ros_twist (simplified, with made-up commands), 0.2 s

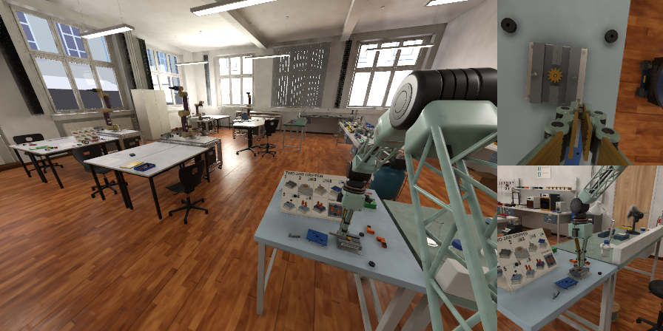R 840 -97 110, -9 2 -100, -98 18 9, 5. Base. Camera 71 231 761, 90 21 -38, 23 -97 0

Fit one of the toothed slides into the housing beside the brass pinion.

twist: {linear: {x: 0.056, y: -0.235, z: -0.003}, angular: {x: 0.03, y: 0.20, z: 0.11}}
gripper: {position: 0.000}
cmd_vel: {linear: {x: 0.000, y: 0.000}, angular: {z: 0.00}}
